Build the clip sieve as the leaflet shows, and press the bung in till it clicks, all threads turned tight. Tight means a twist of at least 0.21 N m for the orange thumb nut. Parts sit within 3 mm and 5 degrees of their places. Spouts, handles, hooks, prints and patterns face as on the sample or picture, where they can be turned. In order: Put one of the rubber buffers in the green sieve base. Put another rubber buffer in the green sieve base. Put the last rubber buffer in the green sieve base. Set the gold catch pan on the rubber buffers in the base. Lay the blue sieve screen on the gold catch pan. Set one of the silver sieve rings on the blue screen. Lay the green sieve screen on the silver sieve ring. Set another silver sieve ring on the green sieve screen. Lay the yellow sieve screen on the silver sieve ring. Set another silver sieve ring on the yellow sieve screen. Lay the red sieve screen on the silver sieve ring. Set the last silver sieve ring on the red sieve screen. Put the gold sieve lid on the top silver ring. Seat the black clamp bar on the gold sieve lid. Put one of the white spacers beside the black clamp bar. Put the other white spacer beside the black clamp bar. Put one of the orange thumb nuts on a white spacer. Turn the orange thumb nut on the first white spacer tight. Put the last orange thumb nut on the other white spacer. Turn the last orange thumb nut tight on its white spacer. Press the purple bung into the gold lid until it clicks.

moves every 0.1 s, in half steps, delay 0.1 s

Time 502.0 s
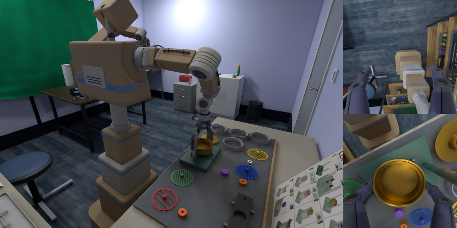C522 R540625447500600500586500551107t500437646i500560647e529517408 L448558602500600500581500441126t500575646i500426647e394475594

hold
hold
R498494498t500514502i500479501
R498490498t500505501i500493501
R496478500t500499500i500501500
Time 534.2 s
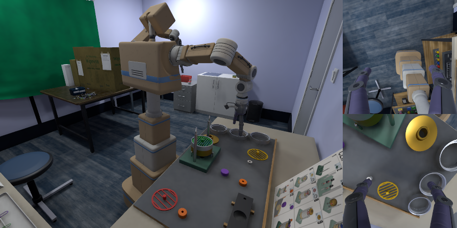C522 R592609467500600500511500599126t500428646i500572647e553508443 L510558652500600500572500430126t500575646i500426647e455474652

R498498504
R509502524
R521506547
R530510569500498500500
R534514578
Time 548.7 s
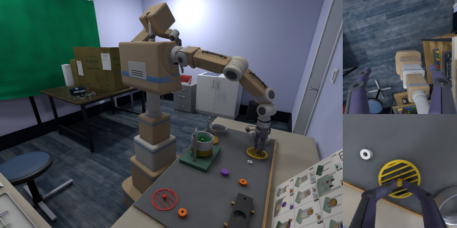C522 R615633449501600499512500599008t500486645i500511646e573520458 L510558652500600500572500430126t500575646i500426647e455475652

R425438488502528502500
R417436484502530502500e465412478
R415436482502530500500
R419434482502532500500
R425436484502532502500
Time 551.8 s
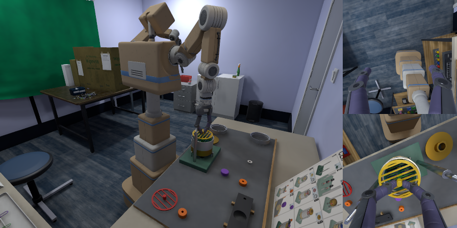C522 R540603446500600500584500555008t500487645i500511646e541476450 L510558652500600500572500430126t500575646i500426647e455475652

R500522500
R500524500
R500520498
R498510500
hold
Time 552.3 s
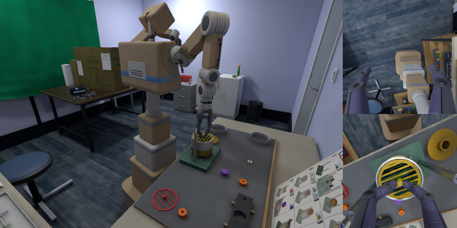C522 R540609446500600500584500554008t500487645i500512646e543482447 L510558651500600500572500430126t500575646i500426647e455475652

hold
R496496500t500506497i500490496
R498492500t500501500i500499500
R498480498t500498500i500502500
R496470500t500496500i500504500
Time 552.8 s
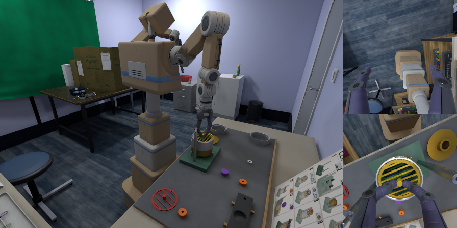C522 R540608446500600500584500554011t500486646i500513647e543481447 L510558652500600500572500430126t500575646i500426647e455475652

R496476500t500492500i500509500
Rt500493500i500508500
Rt500496500
Ri500502500
R500498502t500495500i500506500
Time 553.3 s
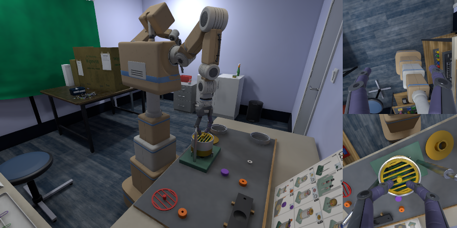C522 R540604446500600500584500554027t500478646i500522647e541478449 L510558652500600500572500430126t500575646i500426647e455475652

R515490511500502498500t500483500i500517500
R535482522t500472500i500528500
R560482533500504500500t500466500i500535499
R578488540500506500500t500465500i500535499
R589494545500506500500t500478500
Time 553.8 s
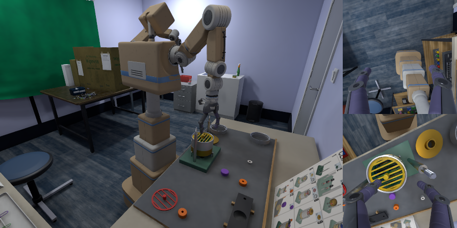C522 R551601451500600500585500552093t500444647i500554648e545475453 L510558652500600500572500430126t500575646i500426647e455475652

R591498547502506500500t500490499
R593500549502504498500
R595502549500504498500
R597508549500500498500
R593514545
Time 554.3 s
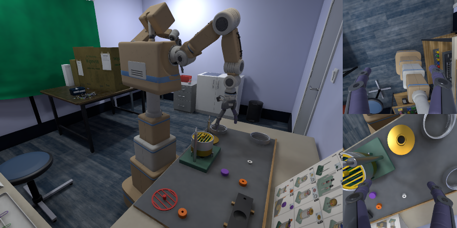C522 R579603465500600500587500548126t500428646i500571647e560480459 L510558652500600500572500430126t500575646i500426647e455474652

R588522539500496498500
R580528534500494498500
R580528532
R580528530
R584530532500498498500
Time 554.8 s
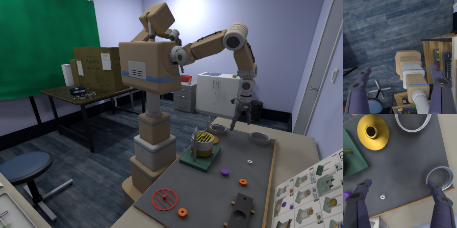C522 R601610474500600500586500551126t500428646i500571647e569492460 L510558652500600500572500430126t500575646i500426647e455474652

R592530533
R586526528498502496500
R573526520e511668527
R557526521500500500500e521628563
R554522531
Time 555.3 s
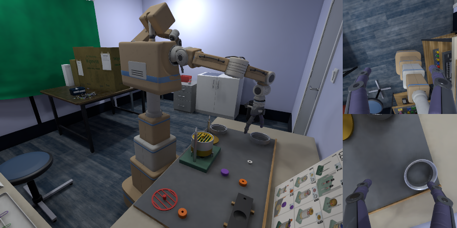C522 R624618481501600501587499550126t500428646i500571647e576527462 L510558651500600500572500430126t500575646i500426647e455474652

R552520527
R549516521
R537510512
R524504505
R524498505496498492500e512490541
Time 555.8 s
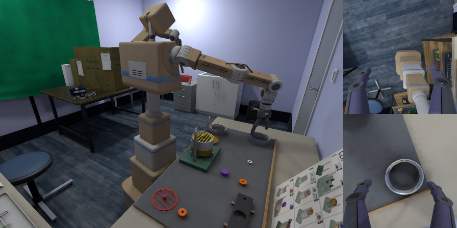C522 R636625487499600502586500551126t500428646i500571647e586537487 L510558652500600500572500430126t500575646i500426647e455474652

R520500503e500502508
R502508500498502502500e496512494
R494510498e496514494
R492508500e496512500
Re498506502
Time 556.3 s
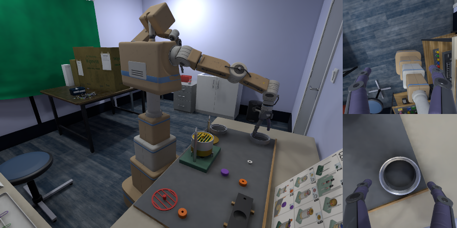C522 R639627488500600500586500551126t500428646i500571647e587537491 L510558651500600500572500430126t500575646i500426647e455474652

R496496500
hold
hold
R496506500
R494518502e498512504
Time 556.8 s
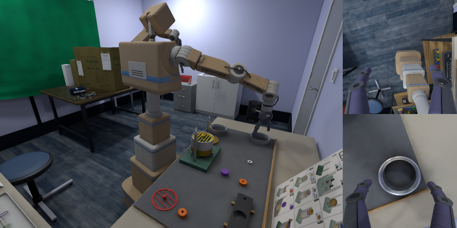C522 R639629488500600500586500551126t500428646i500571647e587538491 L510558652500600500572500430126t500575646i500426647e455474652

R492526502e494520502
R494528500e492524502
R494522500e492522502
R494516500e494518502
Re496510502
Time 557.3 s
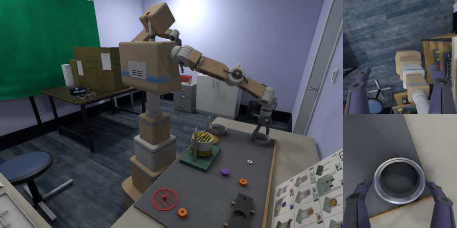C522 R639636488500600500586500551126t500428646i500571647e585542491 L510558652500600500572500430126t500575646i500426647e455474652

R496498500
R496496500500500500500
hold
R494494502
hold
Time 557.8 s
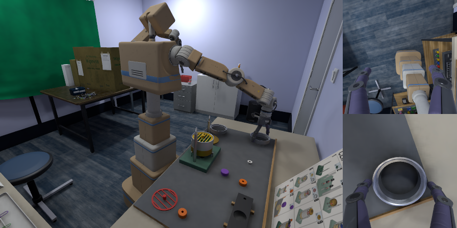C522 R639637488500600500586500551126t500428646i500571647e585543491 L510558652500600500572500430126t500575646i500426647e455474652

hold
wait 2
Rt500513500i500488500
hold
Rt500511500i500489500
Rt500497500i500499500
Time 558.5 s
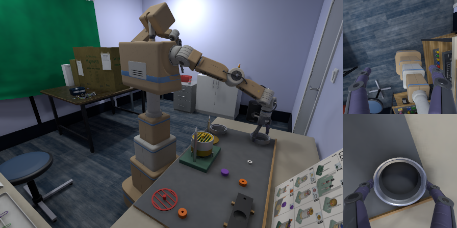C522 R639637488500600500586500551109t500437646i500563646e585543491 L510558652500600500572500430126t500575646i500426647e455474652

Rt500501502i500490503
Rt500507503i500482503
Rt500513503i500478503
hold
Rt500515501i500478501e494512496
Re483532489
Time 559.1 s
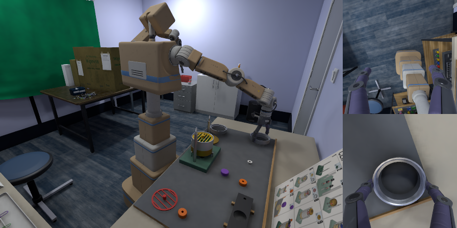C522 R639636488500600500586500551108t500436647i500560648e585543491 L510558652500600500572500430126t500575646i500426647e455474652

Re477544489
Re476546495
Re474546503
Re475544511
Re477540517
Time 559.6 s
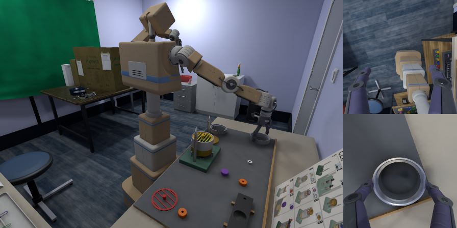C522 R639637488500600500586500551107t500437647i500561647e579554489 L510558652500600500572500430126t500575646i500426647e455474652

Re479536521
Re483530525
Re487522525
Re493514524
Re497508522
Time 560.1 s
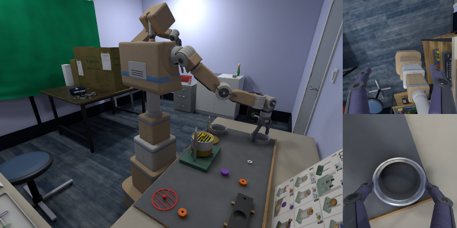C522 R639637488500600501586500551107t500437647i500561647e573564494 L510558652500600500572500430126t500575646i500426647e455474652

R494484500
R492470500
R486456509
R475446517500498500500
R460448530
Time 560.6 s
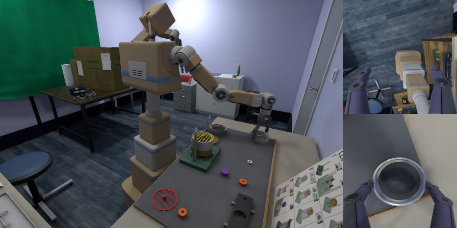C522 R638631489500600500586500551107t500437647i500561647e570568498 L510558652500600500572500430126t500575646i500426647e455474652

R450456543500498500500
R447462549
R447466551
R456474542
R468482532e480512509
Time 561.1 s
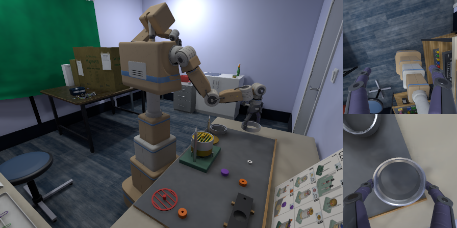C522 R625620500501600500585499552107t500437647i500561647e559578506 L510558652500600500572500430126t500575646i500426647e455474652

R479488519
hold
hold
hold
hold
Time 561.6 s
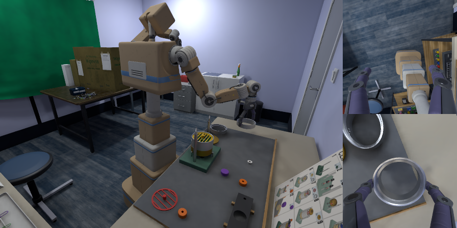C522 R621618504500600500585500552107t500437647i500561647e556580507 L510558652500600500572500430126t500575646i500426647e455474652

B496503498
B486509493
B472516486
B461522481
B455526478
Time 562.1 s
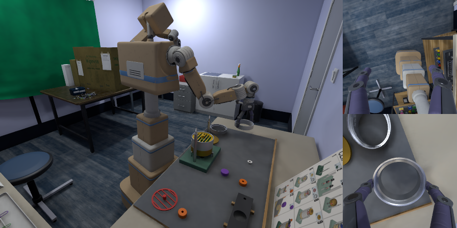C522 R611619498500600500587500549107t500437647i500561647e541580501 L504558648500600500570500428126t500575646i500426647e446474650

B451529477
B452528478
B457525479
B467519483
R502498502 B478513490
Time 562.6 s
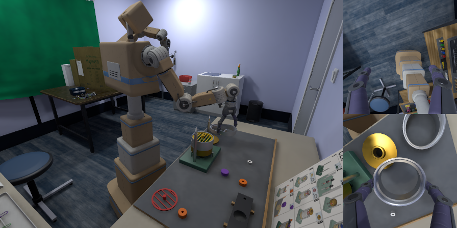C522 R580618480500600500590500543107t500437647i500561647e516580490 L484558638500600500564500423126t500575646i500426647e431475644

hold
hold
hold
hold
hold
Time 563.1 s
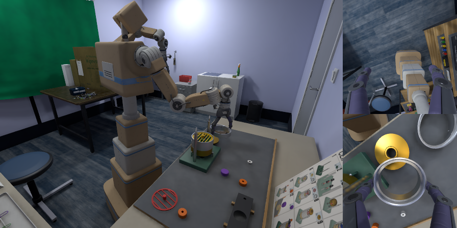C522 R573619477500600500591500541107t500437647i500561647e509579487 L481558636500600500563500422126t500575646i500426647e427475643

hold
hold
hold
hold
hold
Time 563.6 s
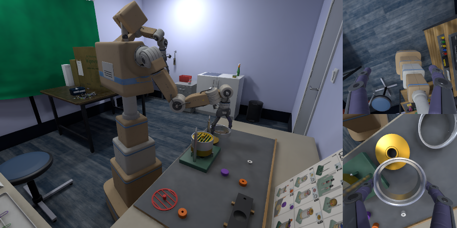C522 R573618476500600500591500541107t500437647i500561647e508580487 L480558636500600500563500422126t500575646i500426647e426474643

hold
R500494500
R512494499
R526494499500498498500
R538494500500494498500
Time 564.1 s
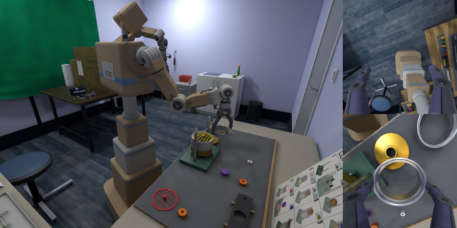C522 R574618476500600500591500541107t500437647i500561647e510579487 L480558636500600500563500422126t500575646i500426647e426474643

R550490501500494498500
R556488503500494496500
R560488507500494494500
R559490509500492496500e556446491
R557490511500492496500e559436485
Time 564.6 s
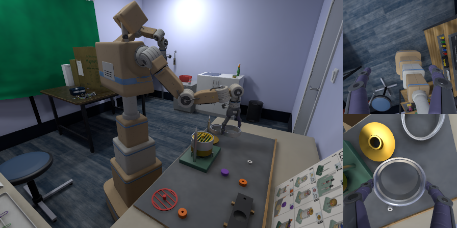C522 R589617477502600500589498546107t500437647i500561647e521570486 L480558636500600500563500422126t500575646i500426647e426474643

R553490515502492494500e551434479
R545492514502492494500e547432477
R537496514502494494500e543430480
R527502513502494494500e537430486
R514508507502496492500e529434484
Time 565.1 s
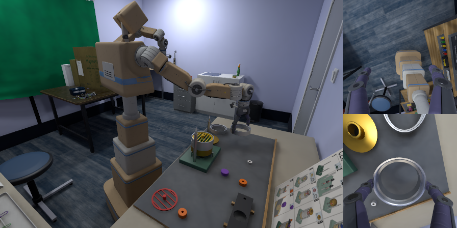C522 R603617480505600500585495552107t500437647i500561647e534553481 L480558636500600500563500422126t500575646i500426647e426475643

R492512498502502492500e515460481
R472510491502506494500e499490476
R465506490502506496500e491508476
R463504490502506498500e489512479
R467500490500506498500e491510480
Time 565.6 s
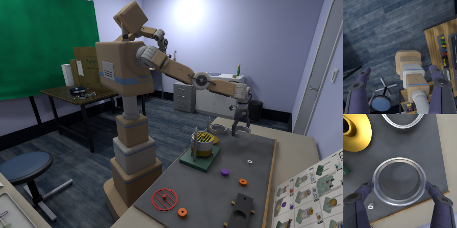C522 R602621480511599500586490551107t500437647i500561647e536546475 L480558636500600500563500422126t500575646i500426647e426474643

R472496491500506498500e491508484
R478496493500506500500e493506490
R484496497e498502496
Re502498500
hold
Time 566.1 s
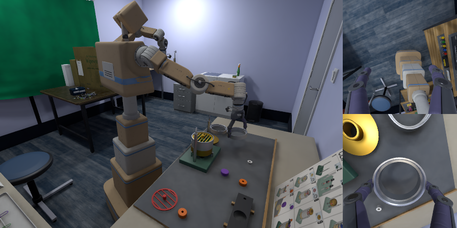C522 R597622477512599500588490546107t500437646i500561647e534549470 L480558636500600500563500422126t500575646i500426647e426474643

hold
Rt500515502i500479501
hold
R494494500
R492492500
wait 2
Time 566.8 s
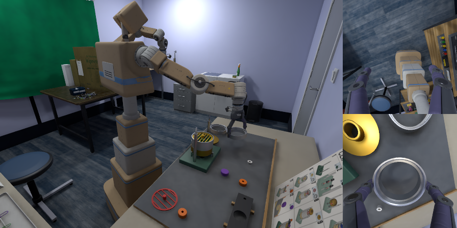C522 R596622477512599500588490547107t500437647i500561647e534549470 L480558636500600500563500422126t500575646i500426647e426474643

hold
Re504490500
Re508482500
Re512474499
Re512474499
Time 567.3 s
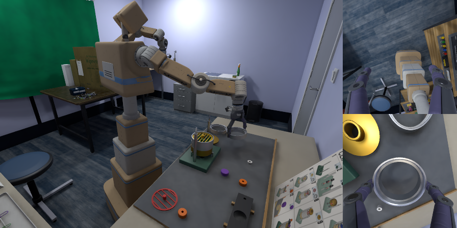C522 R596622478512599500588490547107t500437647i500561647e534547469 L480558636500600500563500422126t500575646i500426647e426474643

Re510476501
Re510476503
Re510476505
Re508478504
Re508478506
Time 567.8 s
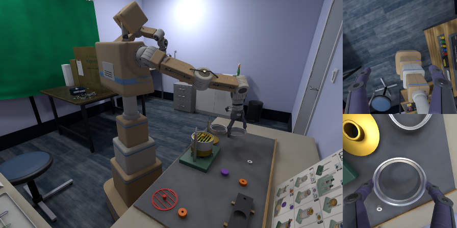C522 R597622477512599500588490546107t500437647i500561647e537541469 L480558636500600500563500422126t500575646i500426647e426474643

hold
Re506484506
Re506480506
Re506478504
hold
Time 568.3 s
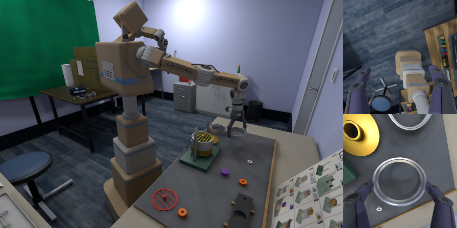C522 R597622478512599500588490546107t500437647i500561647e538535468 L480558636500600500563500422126t500575646i500426647e426474643

Re504484506
Re506476506
hold
Re504486508
Re506478508
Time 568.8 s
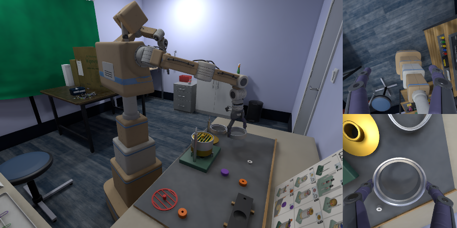C522 R596622478512599500588490546107t500437647i500561647e539531468 L480558636500600500563500422126t500575646i500426647e426474643

R494494500e506478508
Re504486508
hold
R494496498
hold
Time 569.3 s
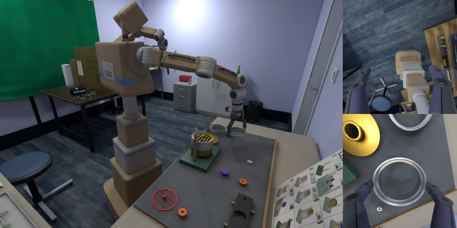C522 R596622478512599500588490546107t500437647i500561647e540527467 L480558636500600500563500422126t500575646i500426647e426474643

hold
R483478487501498512500
R469460474501498524500
R454446460501500518500
R437440447
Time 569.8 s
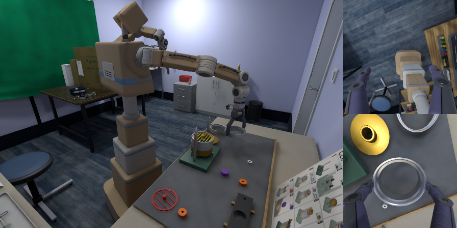C522 R592617474501600501588499547107t500437647i500561647e541526470 L480558636500600500563500422126t500575646i500426647e426474643

R426440436
R422440432
R424440436
R429446442
R448466461
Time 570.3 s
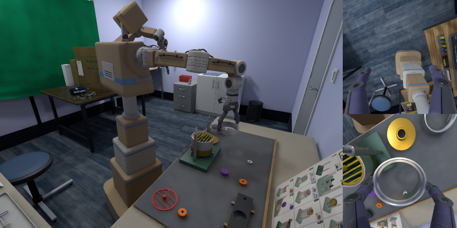C522 R572600455501600500588499547107t500437647i500561647e523517440 L480558636500600500563500422126t500575646i500426647e426475643

R469478474
R481482483
R481482487
R479484489
R479486487e488486493
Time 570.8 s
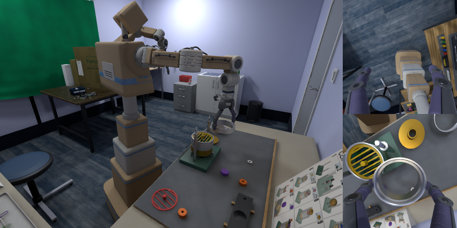C522 R567597450500600500588500547107t500437647i500561647e518516435 L480558636500600500563500422126t500575646i500426647e426475643

R481486487e488484493
R479486487e488488493
R477484485e486484493
R455482478500498500500e465468480
R429484474e442448471
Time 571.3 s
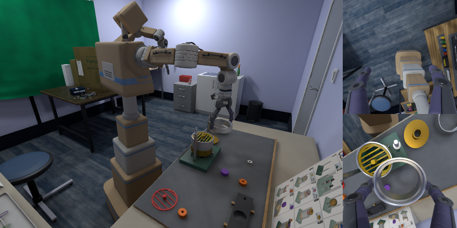C522 R561594446500600500588500547107t500437647i500561647e513511432 L480558636500600500563500422126t500575646i500426647e426475643

R413500485500500500500e441448475
R412520503e451464483
R429530512
R451530513502502500500
R474522507
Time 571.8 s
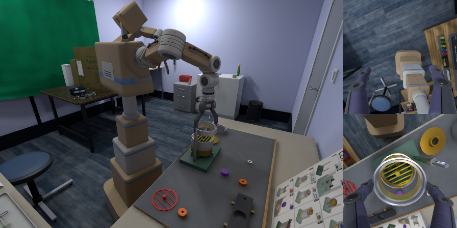C522 R541598445500600500588500547107t500437647i500561647e499501426 L480558636500600500563500422126t500575646i500426647e426475643

R490514503
R496506500
hold
hold
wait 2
R498496500
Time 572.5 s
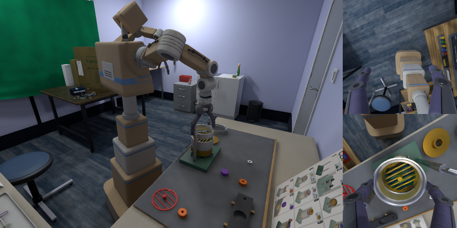C522 R540602446500600501588499547107t500437647i500561647e499501425 L480558636500600500563500422126t500575646i500426647e426475643

R500496500
hold
hold
hold
R498508500
R500518500498500500500
